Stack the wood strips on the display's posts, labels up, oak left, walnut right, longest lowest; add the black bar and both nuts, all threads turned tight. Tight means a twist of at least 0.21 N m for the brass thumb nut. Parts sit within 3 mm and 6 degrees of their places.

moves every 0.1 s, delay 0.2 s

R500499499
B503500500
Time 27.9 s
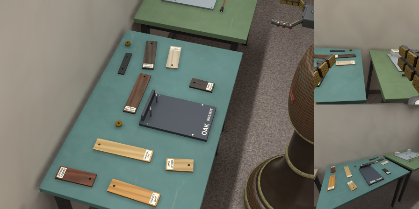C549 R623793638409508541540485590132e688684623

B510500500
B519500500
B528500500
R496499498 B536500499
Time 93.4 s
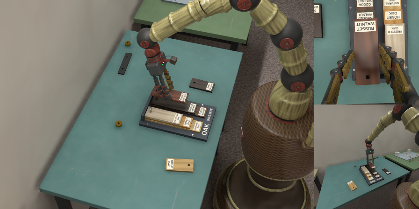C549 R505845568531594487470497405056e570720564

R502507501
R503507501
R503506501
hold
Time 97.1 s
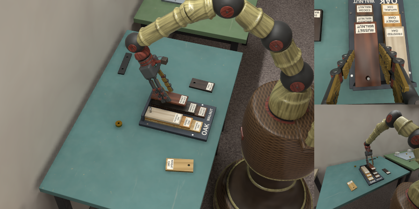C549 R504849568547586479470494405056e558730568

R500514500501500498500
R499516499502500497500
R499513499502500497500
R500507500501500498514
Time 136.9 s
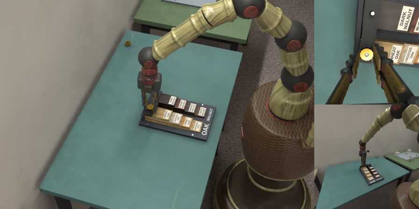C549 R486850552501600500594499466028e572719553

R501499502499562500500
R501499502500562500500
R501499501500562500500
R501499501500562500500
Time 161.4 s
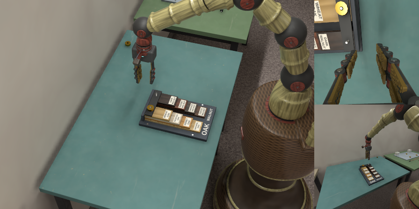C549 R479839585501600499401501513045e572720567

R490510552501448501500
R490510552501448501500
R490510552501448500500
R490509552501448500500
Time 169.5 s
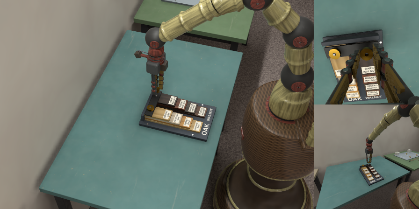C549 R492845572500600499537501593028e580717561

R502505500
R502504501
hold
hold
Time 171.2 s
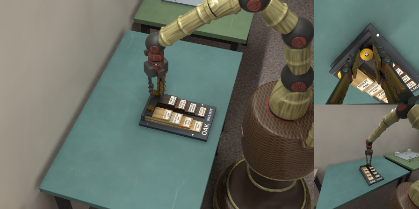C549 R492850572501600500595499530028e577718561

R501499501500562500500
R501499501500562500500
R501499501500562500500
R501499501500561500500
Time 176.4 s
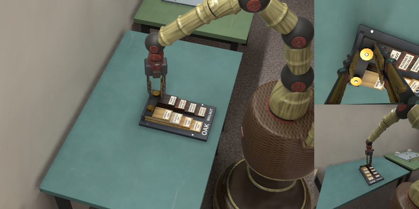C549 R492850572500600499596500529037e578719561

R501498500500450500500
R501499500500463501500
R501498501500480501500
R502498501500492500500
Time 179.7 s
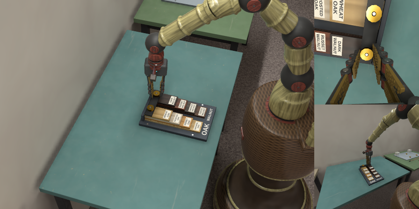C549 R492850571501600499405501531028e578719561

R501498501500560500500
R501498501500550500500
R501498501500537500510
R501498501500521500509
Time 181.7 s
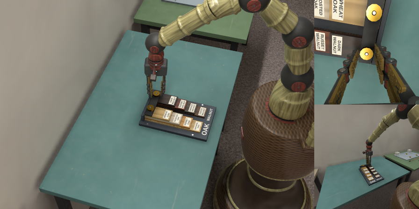C549 R492850572501600500401501487037e578719561

R501498500500438500500
R501498501500438500500
R501498501500439500500
R501499501500439500500
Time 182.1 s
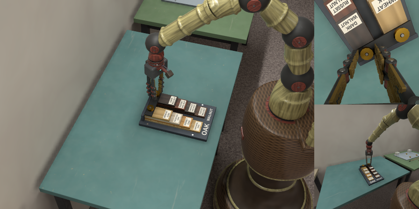C549 R492850572501600500447500415037e578719561

R500499500500438500500
R500499500500438500500
R501498500500438500500
R501498500500439500500
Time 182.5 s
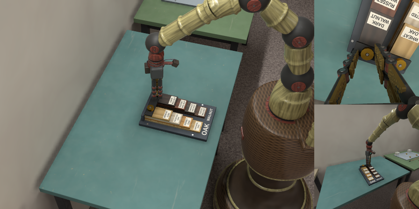C549 R492850572501600500532500405037e577719561

R501498500500439500500
R501499500500438500500
R501499500500438501500
R501498500500439501500
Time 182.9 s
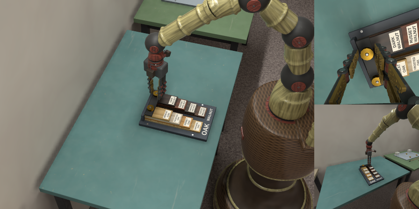C549 R492850572501600500593499464037e577719561

R501498501500439500500
R501498500500438500500
R501499500500440500463
R501498500500450500500
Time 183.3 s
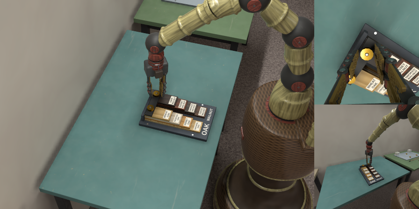C549 R492850572501600500587499550037e577719561

R502498501500463500500
R501498501500480500500
R501499500500493500500
R501499500
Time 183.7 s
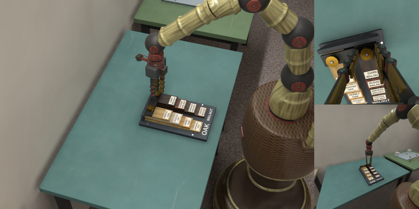C549 R492850572501600500539500592037e578719561

hold
hold
hold
R501499500500513500500
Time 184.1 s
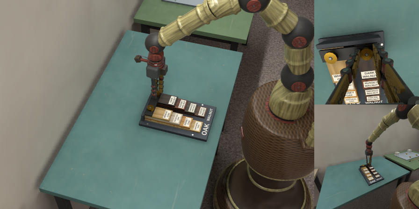C549 R492850572501600500537500593029e577719561

R501499501500527500500
R501499501500543500500
R501499501500555500500
R501499501500561500500
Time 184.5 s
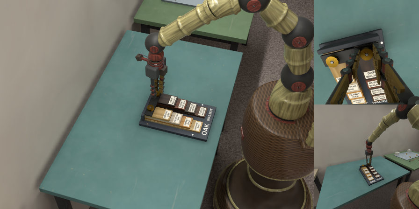C549 R492850572501600500559500581028e577719561

R501499501500561500500
R501499501500561500500
R501499501500562500500
R500499501500562500500
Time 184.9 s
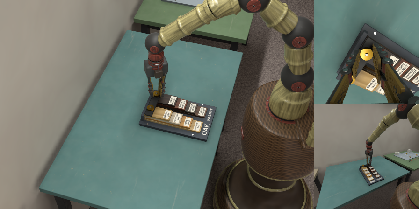C549 R492850572501600500600499508028e577719561

R500499501500562500500
R500499501500561500500
R500499501500561500500
R500499501500562500500
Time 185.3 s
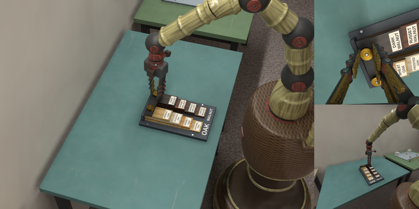C549 R492850572501600500569499428028e577719561

R500499501500562500500
R500499501500562501500
R501499501500562501500
R501499501500562500500
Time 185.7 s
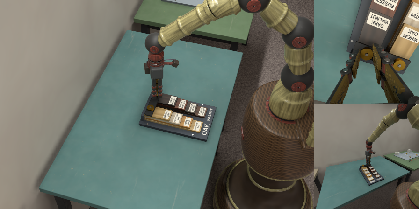C549 R492850572501600500488500401028e577719561

R501499501500561500500
R501499501500561500500
R501499501500562500500
R501499501500562500500
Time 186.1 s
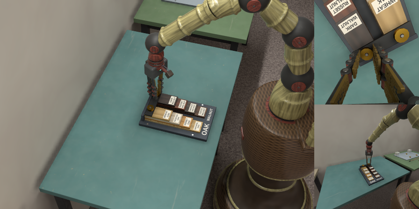C549 R492850572501600499416500446028e577719561

R501499501500562500500
R501499501500561500500
R501499501500561500500
R501499501500562500500
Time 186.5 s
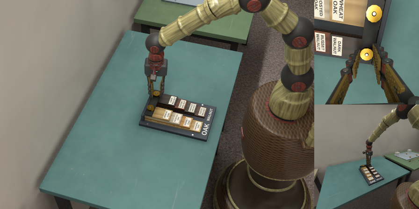C549 R492850571500600499405501531028e578719561

R501499501500560500500
R501499501500550500500
R501499501500537500510
R501499501500521500509
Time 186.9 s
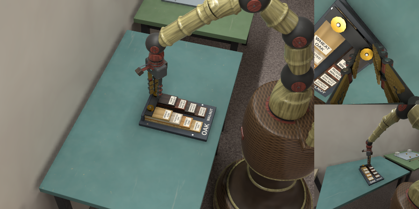C549 R492850572500600500461500592028e578719561

hold
hold
hold
hold
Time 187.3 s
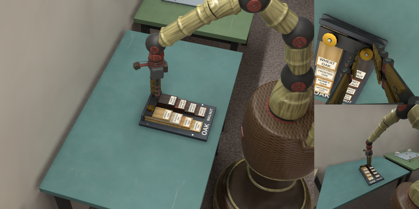C549 R492851572500600500486500599036e578719561

R501498500500498500500
R501498500500486500500
R501498500500472500500
R501498501500456500500
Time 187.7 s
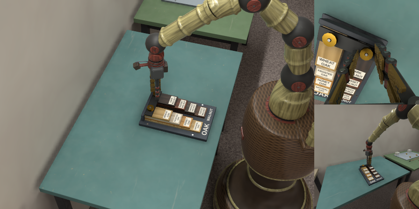C549 R492850572500600500483500599037e578719561

R501498501500445500500
R501499501500440500500
R502499500500439500500
R502499500500438500500
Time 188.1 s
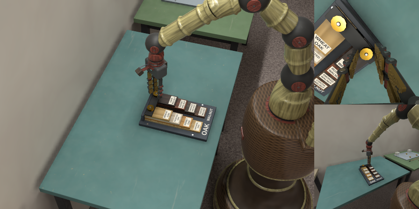C549 R492850572501600500426500567037e578719561

R501498501500438500500
R501498501500439500500
R501498501500439500500
R501499500500438500500
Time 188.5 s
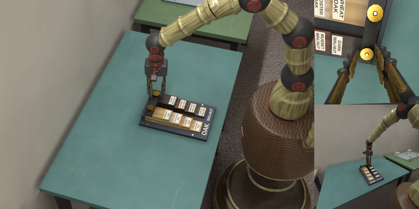C549 R492850572500600500401500485037e578719561

R501499501500438500500
R500499501500438500500
R500498501500440500463
R501498500500450500500
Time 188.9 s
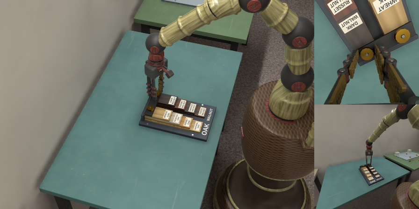C549 R492851572500600500448500414037e578719562

R501498500500462500500
R501498500500478500500
hold
hold
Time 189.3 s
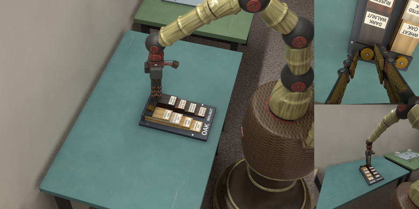C549 R492850572501600500512500401031e577719561

hold
hold
hold
R501499501500512500500
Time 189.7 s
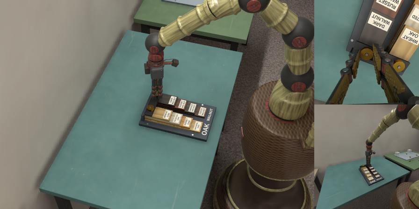C549 R492850572501600500514499401028e577719561

R501499501500526500500
R501499501500542500500
R501499501500553500500
R501499501500559500500
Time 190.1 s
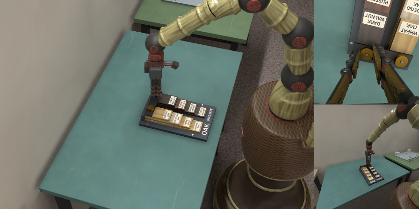C549 R492850572501600500481500402028e577719561

R501499501500560500500
R501499501500561500500
R501499501500561500500
R501499501500560500500
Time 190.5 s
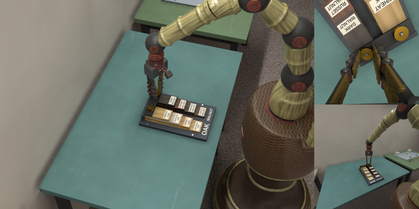C549 R492851572501600499413500450028e577719562

R501499501500561500500
R501499501500561500500
R501498501500559500500
R501498500500549500500
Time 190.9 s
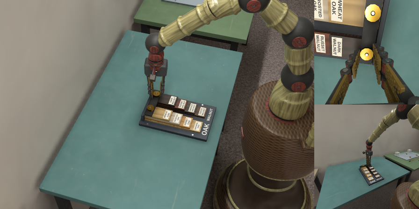C549 R493851572501600499406501533029e577719562

R501498501501536500500
R501498501501520500500
R501498501500508501500
Re491496500
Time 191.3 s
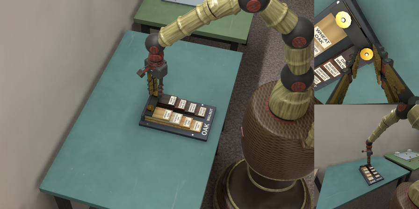C549 R493851572501600500435501576029e577719561

hold
hold
hold
R500498501500518500500
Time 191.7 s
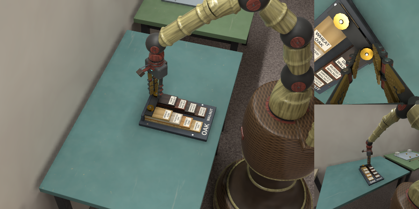C549 R493851572500600500436501577028e577718561

R500498501500534500500
R500499501500532500500
R501499501500522500500
R501499501500514500500
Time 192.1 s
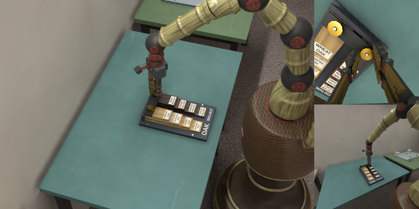C549 R492851571501600499464501593029e577718562

R501499501500509500500
R501499501500507500500
R501499501500505500500
R501499501500503500500
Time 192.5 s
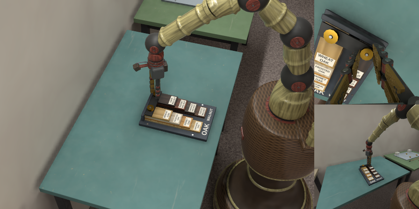C549 R492851572501600499479501598029e577718562

hold
hold
R501499501500501501516
hold
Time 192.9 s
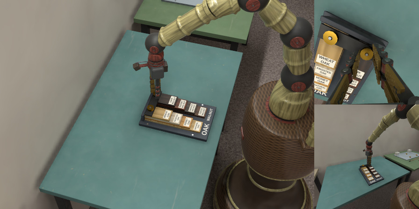C549 R492851572501600499481501598028e577718562

hold
hold
hold
hold
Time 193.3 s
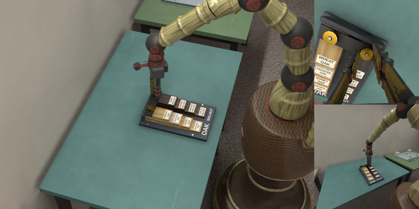C549 R492851572500600499481501598036e577718562

hold
R501498500
R501497500
R501492500
R502485500
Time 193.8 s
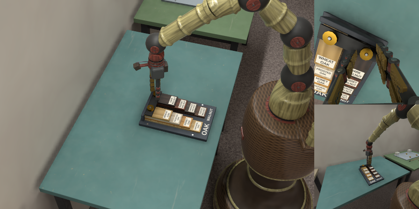C549 R492851572500600499481501598044e577718562

R505474500501500501500
R510466500501500504540
R520461498501500511540
R530462497501500516540
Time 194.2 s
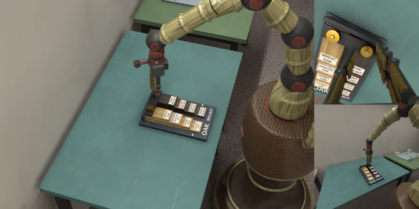C549 R493844572499600500481500598044e584714561

R534466497502500517540
R530473498502500515540e557483494
R520483498501500510538e539490496
R511490499501500506500e523495498
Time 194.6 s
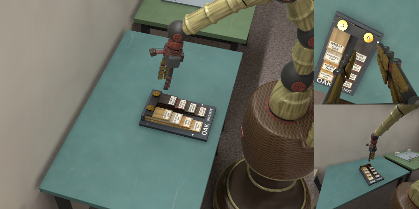C549 R505829570477597503482493598056e612704557

R505496500e510499499
Re502499500
hold
hold
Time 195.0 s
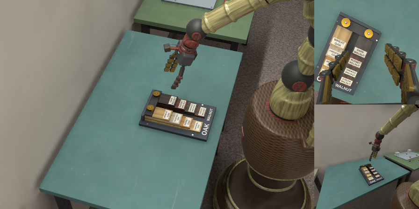C549 R509826569469595504483490598090e619703556

hold
hold
hold
hold
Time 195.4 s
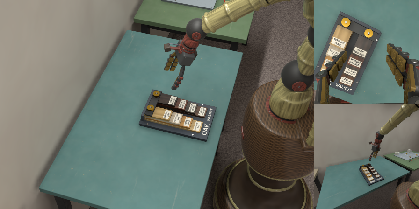C549 R509826570470595504483490598090e619703556

hold
hold
hold
hold
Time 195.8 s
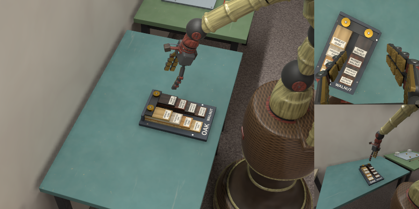C549 R509826570470595504483490598090e619703556

done
